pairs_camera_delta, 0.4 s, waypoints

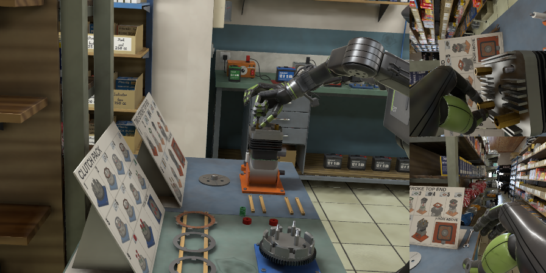R 196 -125 1949, -51 74 -43, -83 -56 3, 47, tips 15 16 124, 21 78 126, 4 78 126, -13 78 122, -28 80 109. L 174 -40 1614, -52 82 -26, 70 22 -68, 0, tips 17 -37 124, 16 -58 125, 7 -44 66, -9 -41 58, -21 -41 53. Base. Camera 611, 5 -96 -27

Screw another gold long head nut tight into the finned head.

R: position x=+0 y=+0 z=+0 grip=+1 thumb thumb_x=+0 thumb_y=+0 thumb_z=+0 index index_x=+0 index_y=+0 index_z=+0 middle middle_x=+0 middle_y=+0 middle_z=+0 ring ring_x=+0 ring_y=+0 ring_z=+0 little little_x=+0 little_y=+0 little_z=+0 | L: rotation rx=-0.2 ry=+14.8 rz=+4.1 thumb thumb_x=+4 thumb_y=-39 thumb_z=-22 index index_x=+9 index_y=+39 index_z=-25 middle middle_x=+0 middle_y=-1 middle_z=-3 ring ring_x=+0 ring_y=+0 ring_z=-1 little little_x=+0 little_y=-1 little_z=-1 | base forward=+0 left=+0 turn_left=+0.0
